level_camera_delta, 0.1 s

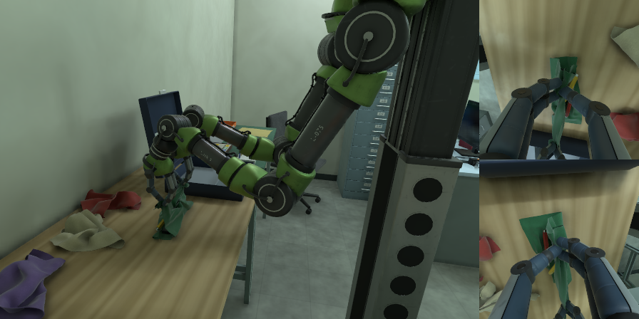R -187 416 1003, 14 99 -4, 98 -14 -17, 0, tips 0 -5 146, 12 4 148, -12 4 147. L -213 416 838, 14 99 -1, -98 14 17, 0, tips 0 7 146, 12 -5 146, -12 -5 147. Base. Camera 1356, 1 31 95, 100 -5 0

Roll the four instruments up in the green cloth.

R502500499t500531479i500474485m500476486 L502500499500500500501t500469480i500523486m500526485 B500500500
